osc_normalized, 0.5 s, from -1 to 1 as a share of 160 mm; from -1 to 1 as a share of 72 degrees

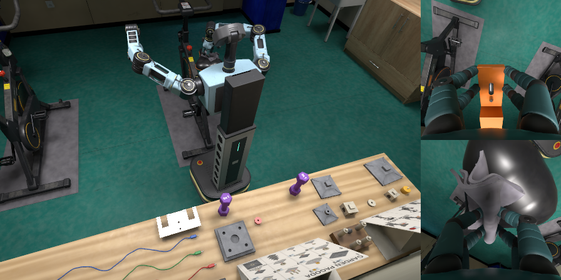R 543 -118 176, 21 -2 -98, -58 80 -14, 7, tips 18 -11 130, 19 11 131, -19 10 131, -19 -11 130. L 568 375 220, 0 0 -100, -15 99 0, 39, tips 19 28 131, 19 -27 130, -19 -27 131, -19 28 131. Base. Camera -902 623 1206, 54 -31 -78, -44 -89 4

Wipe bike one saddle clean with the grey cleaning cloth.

[-0.031, -0.442, -0.117, 0.236, -0.042, -0.003, 1.00, 0.000, 0.000, 0.000, 0.000, 0.000, 0.000, 0.000, 0.000, 0.000, 0.000, 0.000, 0.000, -0.002, -0.004, 0.003, 0.000, 0.000, 0.000, 0.58, 0.000, 0.000, 0.000, 0.000, 0.000, 0.000, 0.000, 0.000, 0.000, 0.000, 0.000, 0.000, 0.000, 0.000, 0.000]
